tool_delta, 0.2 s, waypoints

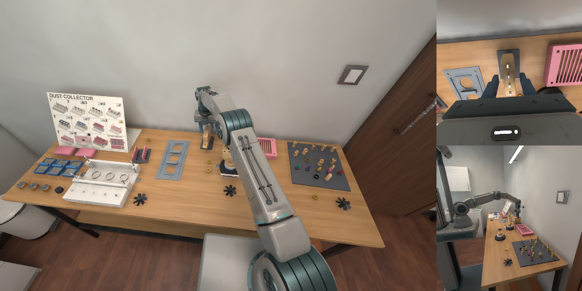R -64 679 711, 0 100 0, 99 0 -11, 46. Base. Camera 784, 0 75 66, 100 0 0

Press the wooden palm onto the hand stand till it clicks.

R500500512500500500500 B500500500
